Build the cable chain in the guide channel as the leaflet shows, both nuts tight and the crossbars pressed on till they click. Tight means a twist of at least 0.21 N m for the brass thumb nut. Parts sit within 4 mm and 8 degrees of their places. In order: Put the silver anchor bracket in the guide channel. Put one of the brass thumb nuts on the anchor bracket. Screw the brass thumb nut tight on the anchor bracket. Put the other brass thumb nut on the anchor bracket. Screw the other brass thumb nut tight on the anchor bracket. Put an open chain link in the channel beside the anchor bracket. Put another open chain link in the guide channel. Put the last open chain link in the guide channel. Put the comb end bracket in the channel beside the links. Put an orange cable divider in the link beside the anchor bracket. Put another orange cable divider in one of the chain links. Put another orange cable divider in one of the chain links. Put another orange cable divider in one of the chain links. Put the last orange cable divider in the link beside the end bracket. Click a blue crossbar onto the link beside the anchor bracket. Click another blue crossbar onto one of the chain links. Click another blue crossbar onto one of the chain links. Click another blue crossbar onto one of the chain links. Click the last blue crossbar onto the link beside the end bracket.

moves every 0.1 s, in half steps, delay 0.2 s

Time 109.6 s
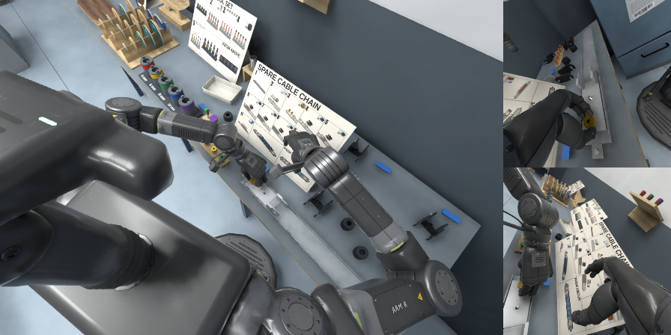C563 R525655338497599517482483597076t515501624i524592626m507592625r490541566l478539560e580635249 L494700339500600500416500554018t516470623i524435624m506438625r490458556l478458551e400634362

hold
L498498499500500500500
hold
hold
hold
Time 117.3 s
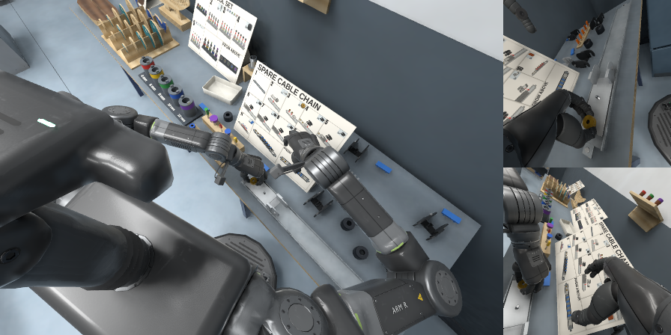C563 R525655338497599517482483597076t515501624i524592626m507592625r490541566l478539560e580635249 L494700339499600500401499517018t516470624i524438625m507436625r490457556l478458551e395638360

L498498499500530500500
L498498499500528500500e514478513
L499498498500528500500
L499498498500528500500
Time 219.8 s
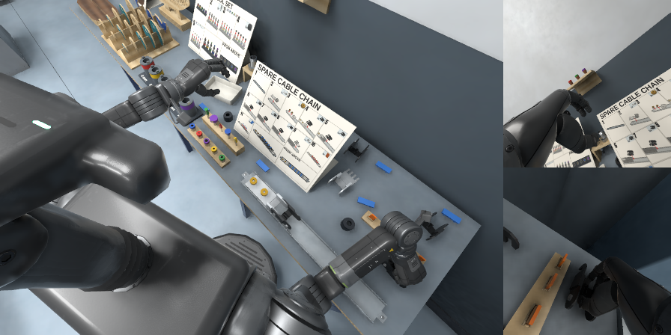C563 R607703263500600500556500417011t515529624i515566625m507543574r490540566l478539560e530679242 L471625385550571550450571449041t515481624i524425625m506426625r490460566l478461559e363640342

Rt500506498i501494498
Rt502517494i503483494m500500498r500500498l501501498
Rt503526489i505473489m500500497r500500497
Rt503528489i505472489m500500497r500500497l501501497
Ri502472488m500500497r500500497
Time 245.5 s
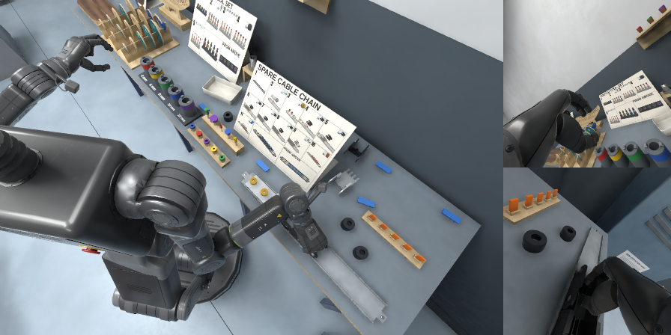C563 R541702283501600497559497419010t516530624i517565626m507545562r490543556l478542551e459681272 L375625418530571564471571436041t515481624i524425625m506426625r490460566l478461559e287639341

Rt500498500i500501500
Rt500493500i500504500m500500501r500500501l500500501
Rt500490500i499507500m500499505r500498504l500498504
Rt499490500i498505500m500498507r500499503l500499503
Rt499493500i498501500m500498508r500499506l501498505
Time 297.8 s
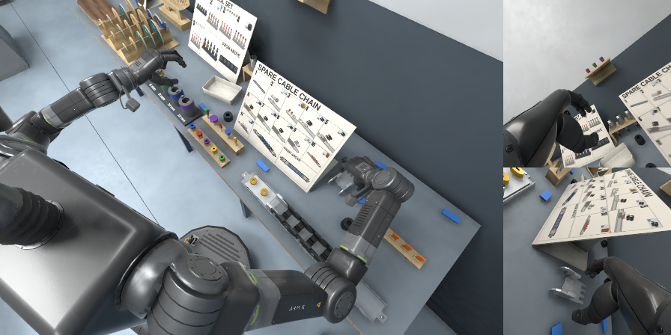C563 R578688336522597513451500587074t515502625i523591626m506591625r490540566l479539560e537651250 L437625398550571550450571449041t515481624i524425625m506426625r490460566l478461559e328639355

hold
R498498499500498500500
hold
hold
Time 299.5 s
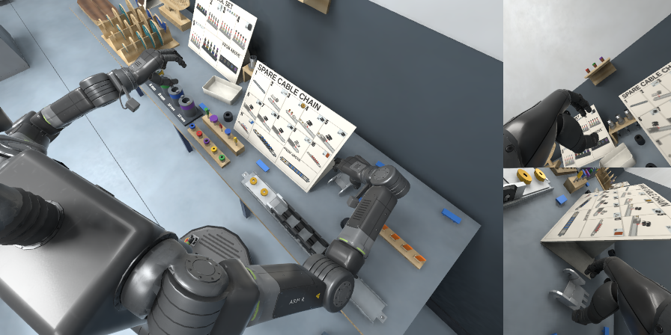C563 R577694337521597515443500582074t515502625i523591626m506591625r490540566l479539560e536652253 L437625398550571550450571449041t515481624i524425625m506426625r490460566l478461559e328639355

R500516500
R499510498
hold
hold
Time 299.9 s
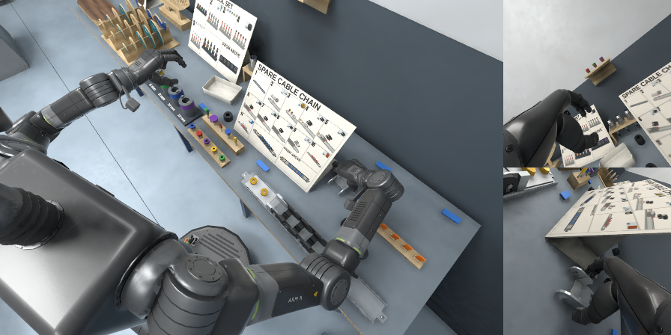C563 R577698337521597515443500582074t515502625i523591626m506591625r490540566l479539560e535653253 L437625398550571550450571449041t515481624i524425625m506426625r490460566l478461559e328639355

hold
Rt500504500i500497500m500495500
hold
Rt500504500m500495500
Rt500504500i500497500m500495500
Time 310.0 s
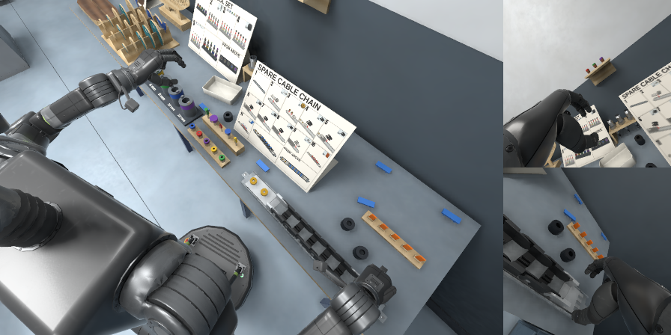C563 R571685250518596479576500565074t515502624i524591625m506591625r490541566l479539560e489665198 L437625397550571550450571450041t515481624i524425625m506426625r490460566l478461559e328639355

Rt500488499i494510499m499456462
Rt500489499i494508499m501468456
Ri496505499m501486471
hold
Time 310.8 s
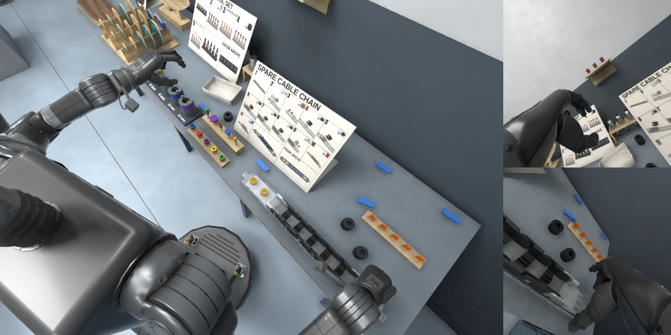C563 R571685250518596479576500565071t515488623i515604624m506543575r490541566l479539560e489665198 L437625397550571550450571450041t515481624i524425625m506426625r490460566l478461559e328639355

R513496517504500499500t500516501i500489501
R527498538512498499500t500513500i500491499
R542502563518496497500t500513500i500494499
R553506581517496495500t500513500i500493499
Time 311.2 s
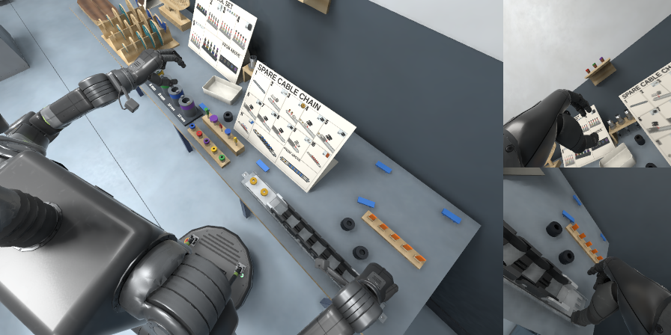C563 R574685254519597483575497566048t515504624i515591626m506543575r490541566l479539560e492666200 L437625397550571550450571450041t515481624i524425625m506426625r490460566l478461559e328639355

R555506587516496498500t500514500i500489500
R555508588513498503500t500511500i500488500
R557506588512500505500t500509500i500488500
R561504587509500510500t500508500i500488500
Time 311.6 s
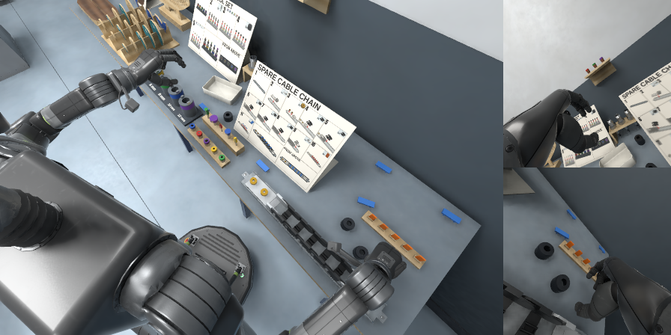C563 R585687271519598494574489567027t515519624i515580625m506543575r490541566l479539560e503668211 L437625397550571550450571450041t515481624i524425625m506426625r490460566l478461559e328639355

R563502584506500515500t500508500i500488500
R563500578503502520500t500503499i500494499m500500499
R558498567501502520500t500499500i500499500m499500500e572470580
R541496545502500516500t500499500i500499500
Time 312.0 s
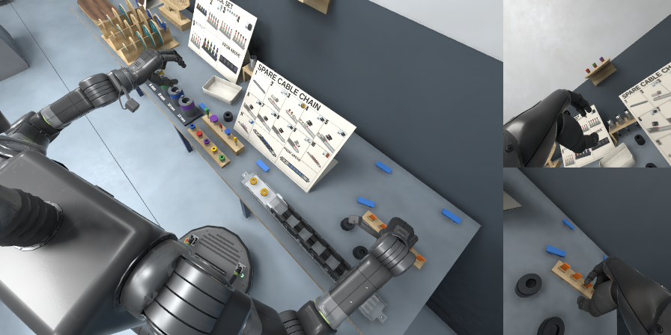C563 R598688289508600498575495566011t515528624i515566625m506543574r490541566l479539560e519665227 L437625397550571550450571450041t515481624i524425625m506426625r490460566l478461559e328639355

R522496521503500510500t501510498i501489498m500500499r500500499l500500499
R505500505503500503500t500502500i500498500m501500500r500499500l501500500
Rt500505499i500495499
R498498499t499497501i499504501m500500501r500500501
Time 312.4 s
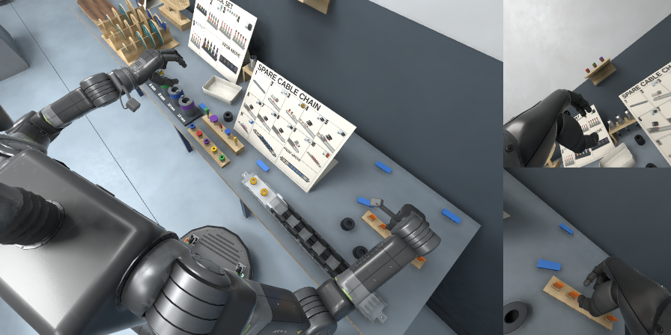C563 R604688295500600499576501565005t515532623i516561624m506543574r490541565l478539559e526661234 L437625398550571550450571449041t515481624i524425625m506426625r490460566l478461559e328639355

R500498500500500500500t500498501
hold
hold
R496508499
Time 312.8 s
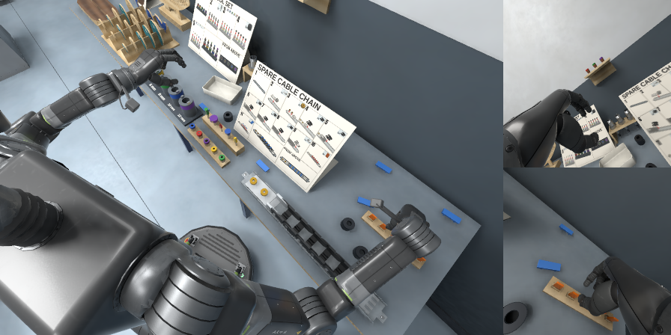C563 R604688295500600500575500566009t515530624i515563625m506543575r490540566l479539560e526661235 L437625398550571550450571450041t515481624i524425625m506426625r490460566l478461559e328639354

R495520497500502500500
R495530495
R495532497
R498526499
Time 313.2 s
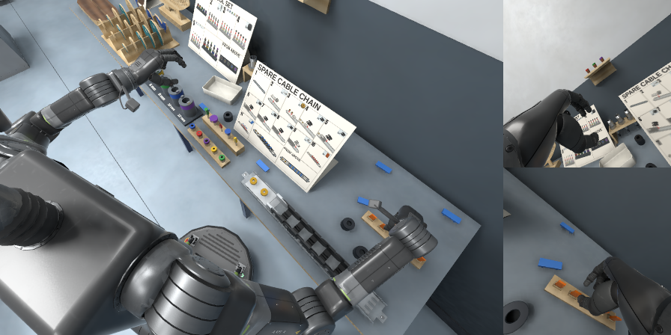C563 R603692295500600500576500565009t515529624i515564625m506543575r490540566l479539560e525662234 L437625398550571550450571450041t515481624i524425625m506426625r490460566l478461559e328639355

R498518501
R498508501
hold
hold
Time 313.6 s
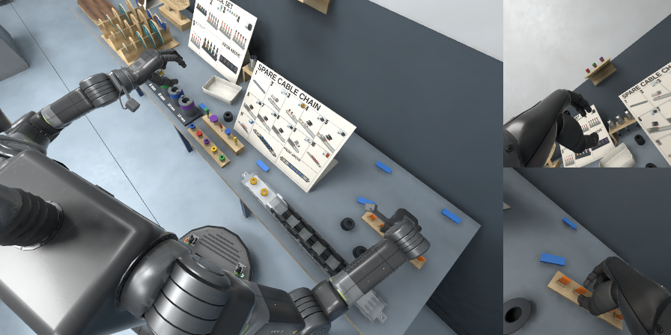C563 R603696295500600500576500565009t515529624i515564625m506543575r490540566l479539560e523663234 L437625398550571550450571450041t515481624i524425625m506426625r490460566l478461559e328639355

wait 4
R498498499t500505500i500497500
Rt500506500i501496500
Ri501495500
Rt500505500i501495500
Rt500505500i500496500
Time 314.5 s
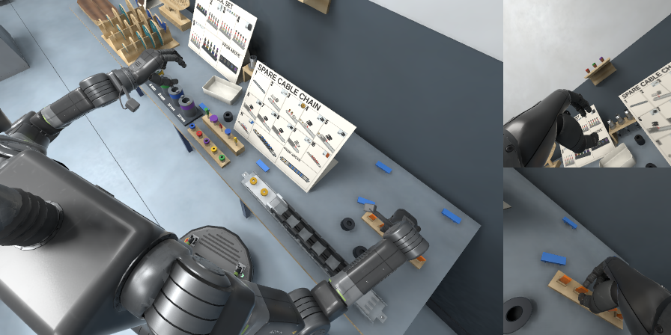C563 R603696294500600500576500565002t515535624i516560625m506543575r490540566l479539560e523664234 L437625398550571550450571450041t515481624i524425625m506426625r490460566l478461559e328639355

Rt500505500i500495500
Rt500505500i500495500
Rt500502500i500498500
Rt500505498i501495498m500500499r500500499l500500499
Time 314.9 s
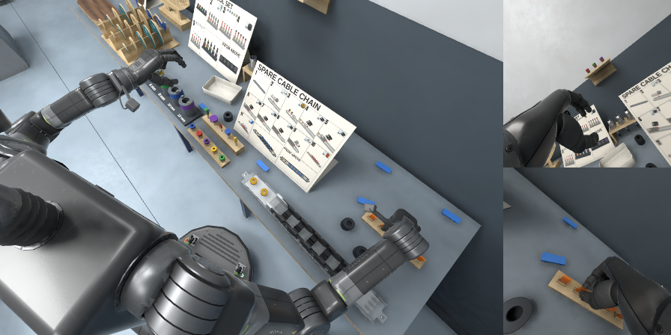C563 R603696294500600500576500565000t515539625i516556626m506543575r490540566l479539560e523664234 L437625398550571550450571450041t515481624i524425625m506426625r490460566l478461559e328639355

R500498500t500507497i501493497m500500497r500500497l500500497
hold
Rt501509497i502492497m500500497r500500497l500500497
Ri501492498m500500497r500500497
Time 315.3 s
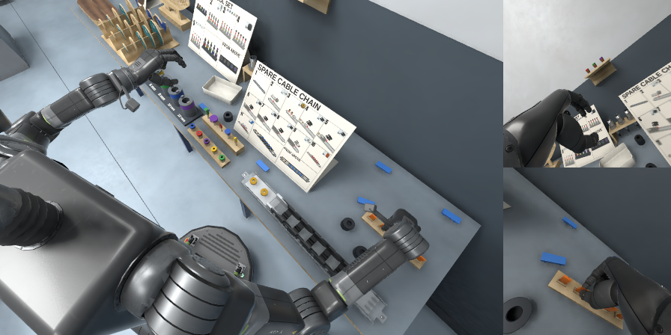C563 R603696294500600500576500565000t515540624i516555625m506543572r490540564l479539557e523663234 L437625398550571550450571450041t515481624i524425625m506426625r490460566l478461559e328639355

Rm500500497r500500497l500500498
Rt501508498m500500497r500500497l500501498
R498494501
R498484501m500500497r500501498l500501498
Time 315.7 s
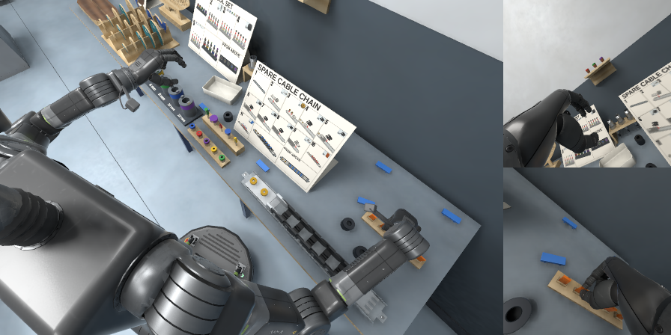C563 R603696294500600500576500565000t515540624i516555626m506543568r490540560l479540555e523663234 L437625398550571550450571450041t515481624i524425625m506426625r490460566l478461559e328639355

R494472500
R478458496
R455452494m500501498r499501499l500501499
R427454491501500498500
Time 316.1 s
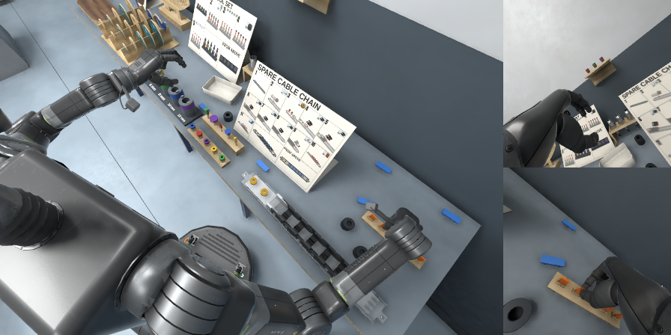C563 R601691294500600500576500565000t515540625i516555626m506544566r490541558l478541553e523663233 L437625398550571550450571450041t515481624i524425625m506426625r490460566l478461559e328639355

R403460487
R391466488502500499500
R390472491502500499500
R387480498502500499500
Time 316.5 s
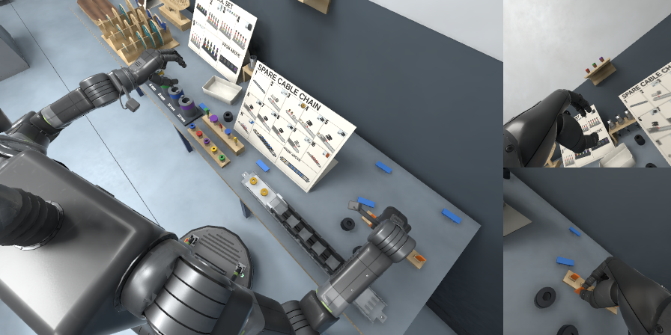C563 R583683292502600501576498565000t515540625i516555626m506545564r490542558l478542552e515667225 L437625397550571550450571450041t515481624i524425625m506426625r490460566l478461559e328639355

R390486505
R388494516e443526497
R390498524
R393502534
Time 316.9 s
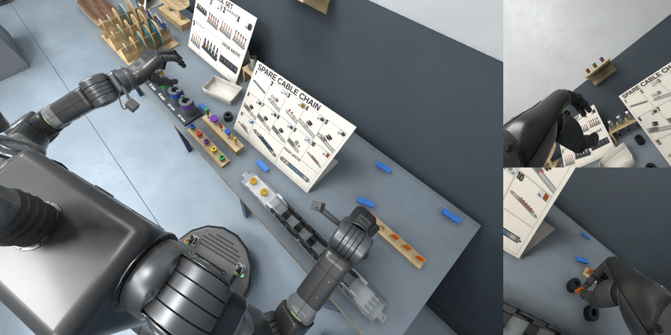C563 R560679293503600503576496565000t515540625i516555626m506545564r490542558l478542552e502673221 L437625397550571550450571450041t515481624i524425625m506426625r490460566l478461559e328639355

R397506539497498503500
R397510541
R401512542497500505500
R409518539
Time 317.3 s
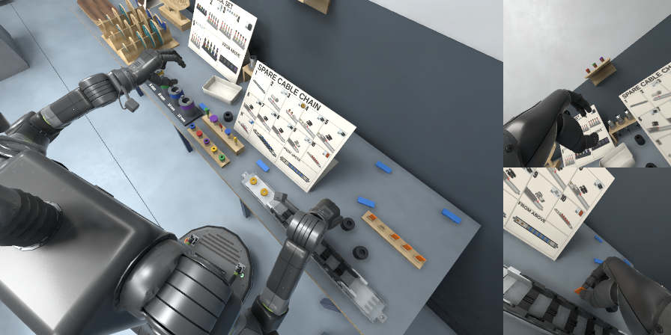C563 R538681300502600501576498565000t515540625i516555626m506545564r490542558l478542552e492677225 L437625397550571550450571450041t515481624i524425625m506426625r490460566l478461559e328639355

R424526533
R457538518
R487542506499498502500
R502534499
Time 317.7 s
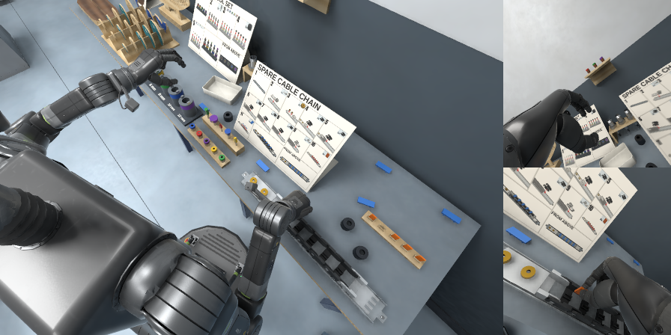C563 R522686306501600500576499565000t515540625i516555626m506545564r490542558l478542552e483679227 L437625398550571550450571449041t515481624i524425625m506426625r490460566l478461559e328639355

R504520499
R502510501
R501502502502500499500
hold
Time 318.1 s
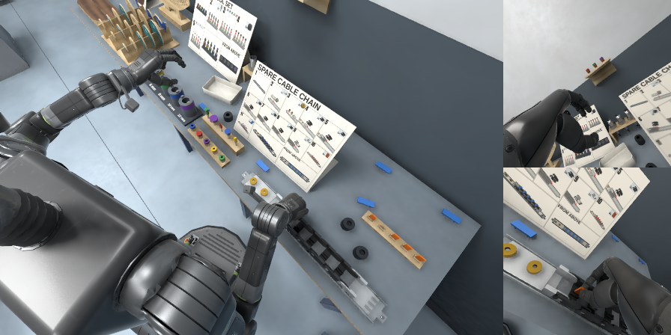C563 R522691306500600500576500565000t515540625i516555626m506545564r490542558l478542552e481679225 L437625397550571550450571450041t515481624i524425625m506426625r490460566l478461559e328639355

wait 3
R502500499
R504500499
R504502501
R504500501
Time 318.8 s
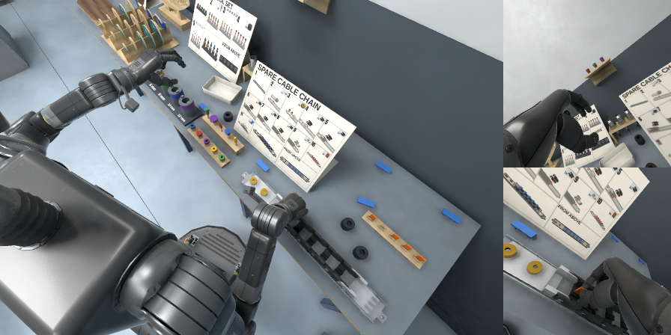C563 R522691306500600500576500565000t515540625i516555626m506545564r490542558l478542552e481679224 L437625398550571550450571450041t515481624i524425625m506426625r490460566l478461559e328639355

hold
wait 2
R501502498501500498500
R499506496505502496500
R499510496505502496500
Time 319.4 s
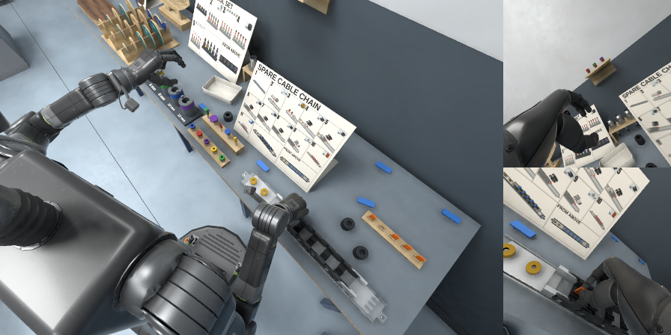C563 R523691307500600501576500565000t515540625i516555626m506545564r490542558l478542552e481679224 L437625398550571550450571450041t515481624i524425625m506426625r490460566l478461559e328639355

R501510498503500497500
R501512498501500498500
R502512499
R500512500
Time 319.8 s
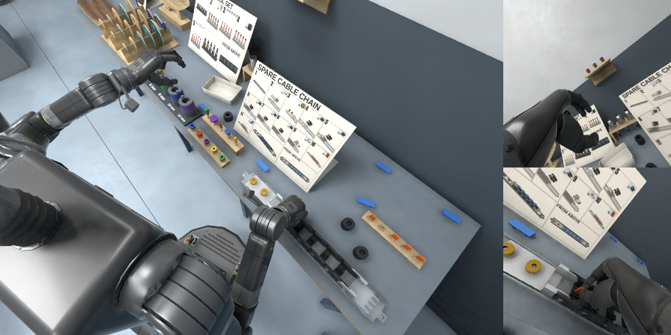C563 R523693306503600503576496565000t515540625i516555626m506545564r490542558l478542552e478678221 L437625397550571550450571450041t515481624i524425625m506426625r490460566l478461559e328639355

R502510499
hold
hold
hold
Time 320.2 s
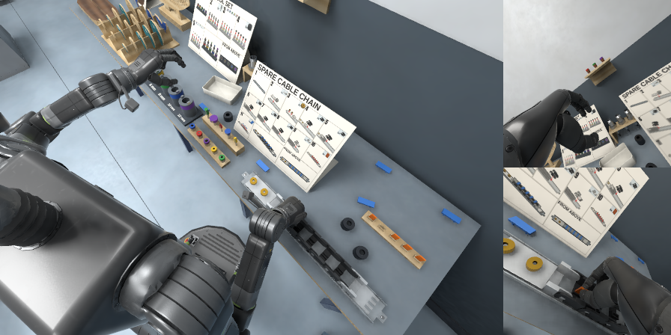C563 R523696306503600504576495565000t515540625i516555626m506545564r490542558l478542552e477678220 L437625398550571550450571450041t515481624i524425625m506426625r490460566l478461559e328639355

Rt501504499i501495499
Rt500501500i500499500
Rt500499500i500501500
Rt500499500i500502500
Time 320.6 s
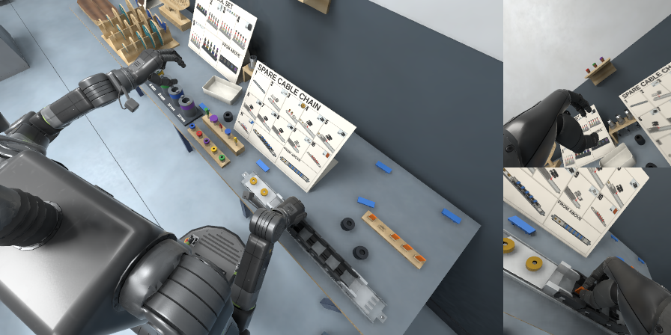C563 R523696306503600504576495565000t515539625i516555626m506545564r490542558l478542552e477678220 L437625398550571550450571450041t515481624i524425625m506426625r490460566l478461559e328639355

Rt500498500i500502500
Rt500497500i499503500
Rt500496499i499504499m500499503r500500502l500499502
Ri500502499m500498504r501498503l500498504
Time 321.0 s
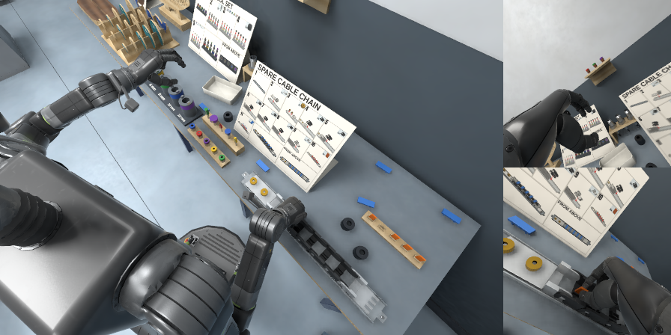C563 R523696306503600504576495565000t515537625i516557626m506545564r490542558l478542552e477678220 L437625397550571550450571450041t515481624i524425625m506426625r490460566l478461559e328639355

Rm500497505r500499506l500500503
Rm500500506l501499504
R501494502t500497501r500500504l501499503
R501484502t500496501i499503501m500501504l501499503
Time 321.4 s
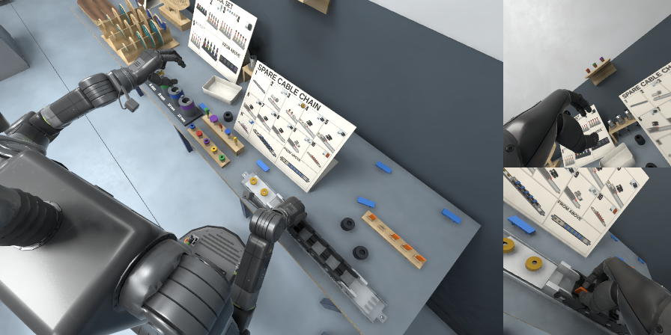C563 R523696306503600504576495565000t515537623i516558625m507542570r490540563l478540556e477678220 L437625398550571550450571450041t515481624i524425625m506426625r490460566l478461559e328639355

R511474501r500500502
R531468500501500498500t500499500i499500500
R558470499503500497500t500501500i500499500l500500501
R586480497505500495500m500501500
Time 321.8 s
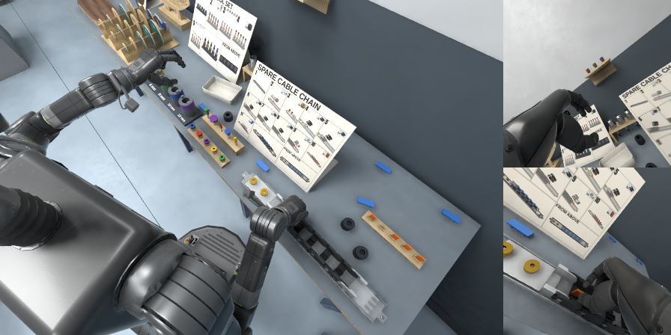C563 R525691306504600504576494565003t515533624i515560626m507543574r490540566l479539559e481678222 L437625398550571550450571450041t515481624i524425625m506426625r490460566l478461559e328639355

R606490494505498495500
R614496492505500495500
R612496492505500495500
R611496490
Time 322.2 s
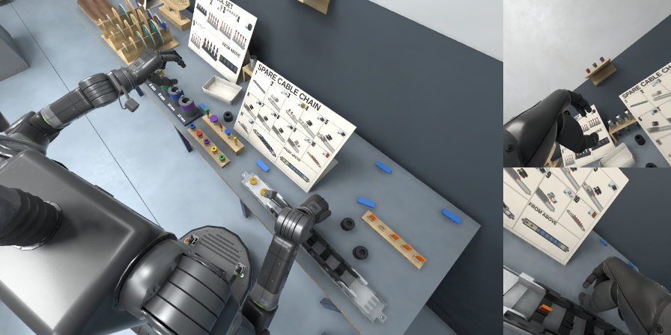C563 R545688305507599507575490565002t515534624i516559626m507544574r490540566l479539560e493676222 L437625397550571550450571450041t515481624i524425625m506426625r490460566l478461559e328639355

R611496490500500500500
R612496492498500501500
R610496495495500504500
R613494496493500506500
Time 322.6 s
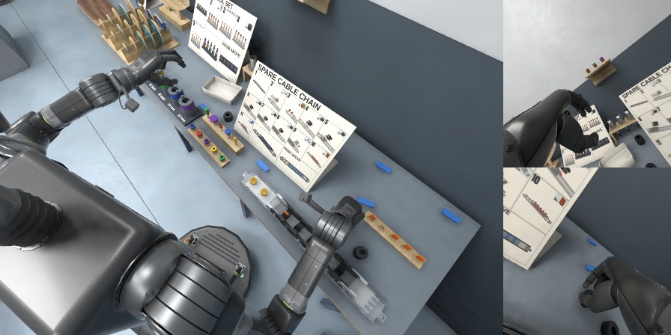C563 R569688303508599507575490565002t515534624i516559626m507544574r490540566l479539560e506672224 L437625397550571550450571450041t515481624i524425625m506426625r490460566l478461559e328639355

R608492499492500508500
R596496503492500508500
R574498505493500506500
R538502504497500503500
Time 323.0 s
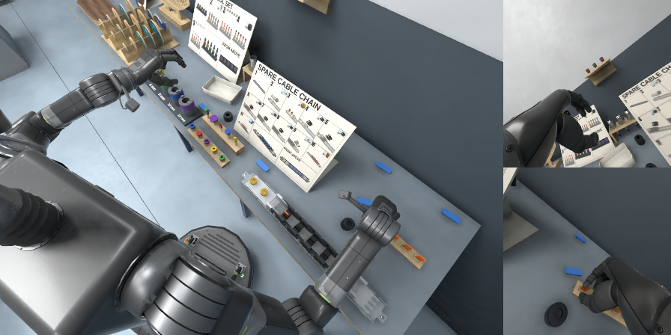C563 R591687303501600502575498566002t515534624i516559626m507544574r490540566l479539560e523663231 L437625398550571550450571450041t515481624i524425625m506426625r490460566l478461559e328639355

R511502501
hold
R498498499
hold
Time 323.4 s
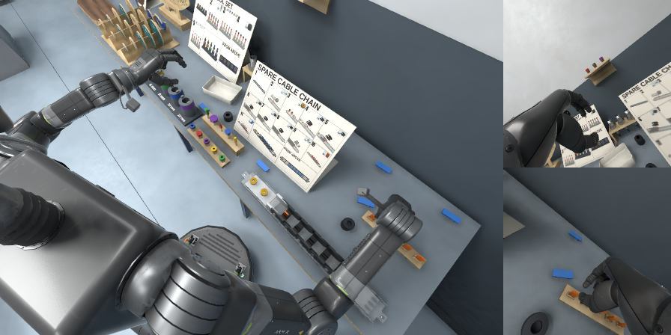C563 R596688303500600500575500566002t515534624i516559626m507544574r490540566l479539560e526661233 L437625398550571550450571450041t515481624i524425625m506426625r490460566l478461559e328639355

hold
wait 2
R496498501
hold
hold
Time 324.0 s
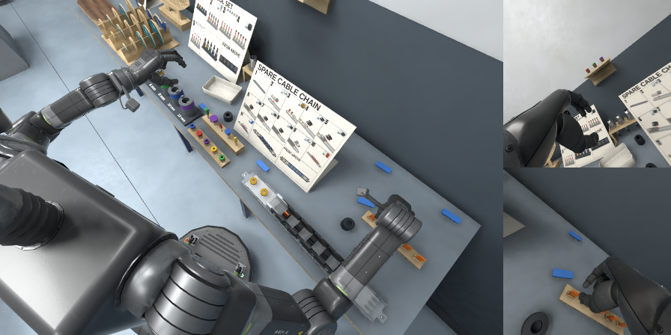C563 R596688303500600500575500566002t515534624i516559626m507544574r490540566l479539560e526661233 L437625398550571550450571450041t515481624i524425625m506426625r490460566l478461559e328639355

hold
R498512501t500495500i500504500
R496526499500502500500i500505500
R496534499
R498532501
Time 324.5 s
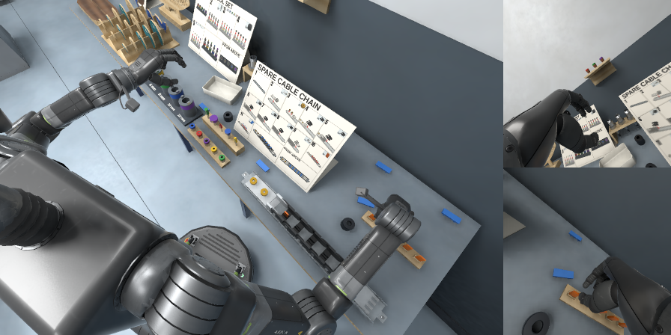C563 R596690303500600500575500566005t515532624i516561626m507544574r490540566l479539560e525662233 L437625398550571550450571450041t515481624i524425625m506426625r490460566l478461559e328639355

R498524501
R498514501
hold
hold
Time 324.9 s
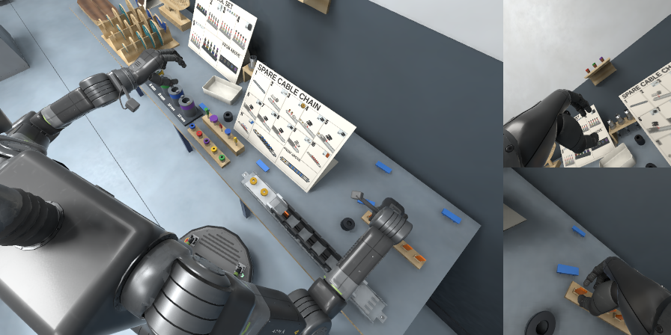C563 R596696303500600500576500565009t515530624i516564626m507544574r490540566l479539560e523664233 L437625398550571550450571450041t515481624i524425625m506426625r490460566l478461559e328639355

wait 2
Rt500503500i500496500
Rt500505500i500494500
Rt500505500i500493500
Rt500504500i501493500
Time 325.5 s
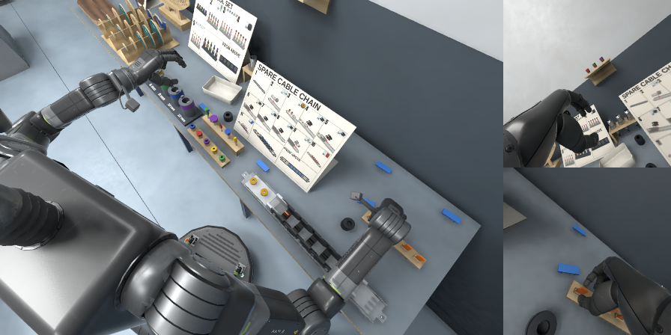C563 R596696303500600500576500565007t515531624i516562626m507544574r490540566l479539560e523664233 L437625398550571550450571450041t515481624i524425625m506426625r490460566l478461559e328639355

Rt500504500i501493500
Rt500504500i501494499
Rt500504500
Rt500502499i500496499
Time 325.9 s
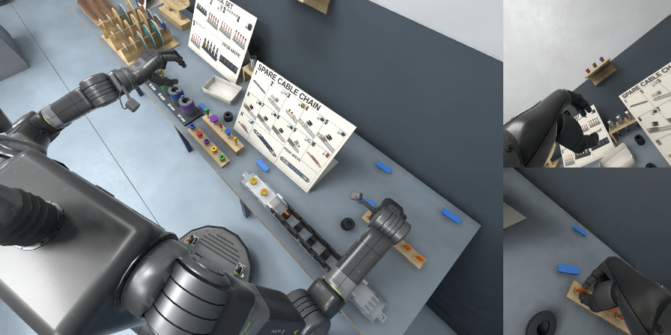C563 R596696303500600500576500565000t515536624i516554626m507544574r490540566l479539560e523664233 L437625398550571550450571450041t515481624i524425625m506426625r490460566l478461559e328639355

Rt500506497i501492497m500500498r500500498l500500498
Rt501507498i502491497m500500497r500500497l501500497
Rt501508498m500500497r500500497
Rm500500497r500500497l501501497
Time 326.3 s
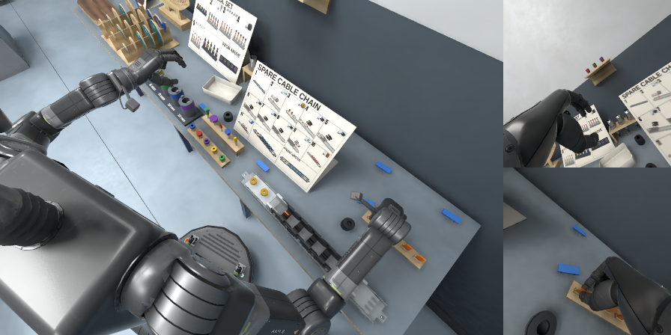C563 R596696303500600500576500565000t515537624i517552626m507544573r490540565l478539559e523664233 L437625398550571550450571450041t515481624i524425625m506426625r490460566l478461559e328639355

R498488501m500500497r500500497
R496476499i501491497m500500497r500500497l500500498
R486462495m500500497r500500497l500500498
R470454490
